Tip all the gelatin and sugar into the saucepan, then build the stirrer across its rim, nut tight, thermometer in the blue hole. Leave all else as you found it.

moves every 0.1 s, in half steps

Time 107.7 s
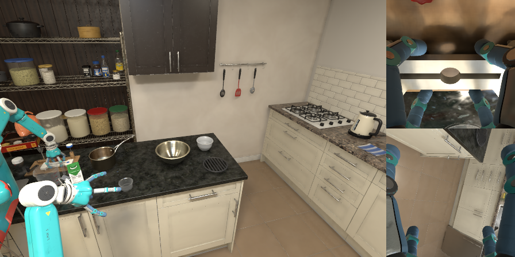C526 R421637387545563564588455483126t500427623i572500623m500572623r428500623e405662313 L266713535500600501551499586072t500543623i542500623m500458623r458500623e247598499

Lt500495500i495500500m500505500r505500500
hold
L498498499t500495500i495500500m500505500r505500500
Lt500495500i495500500m500505500r505500500
Lt500495500i495500500m500505500r505500500
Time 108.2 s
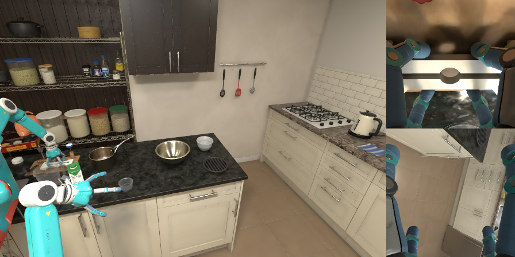C526 R421637387545563564588455483126t500427623i572500623m500572623r428500623e405662313 L267713535500600501551499586061t500537623i538500623m500463623r463500623e247598499

Lt500495500i495500500m500505500r505500500
Lt500494498i492500498m500508498r509500498
Lt500482494i475500491m500526491r526500491
Lt500471487i461500480m500539480r540500480
Lt500469485i458500477m500542476r542500476
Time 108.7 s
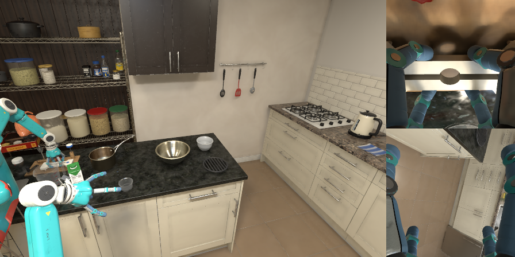C526 R421637387545563564588455483126t500427623i572500623m500572623r428500623e405662313 L266713535500600501551499586053t500533623i533500622m500467622r467500623e247598499

L500496500m500541477
L500494500i460500478
L500486500
L499476497
L506468499502504501500
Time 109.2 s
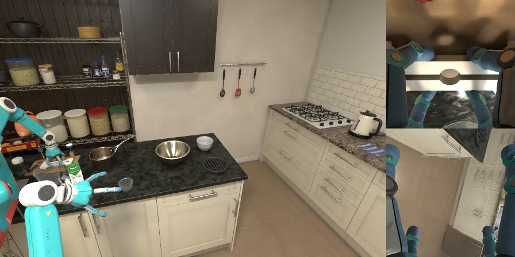C526 R421637387545563564588455483126t500427623i572500623m500572623r428500623e405662313 L267711535500600501551499586052t500533622i533500622m500467622r467500623e247596499

L517460500502508501500
L533454501500512500500
L554452503500520500500
L570452504500526500500
L580452504500530500500
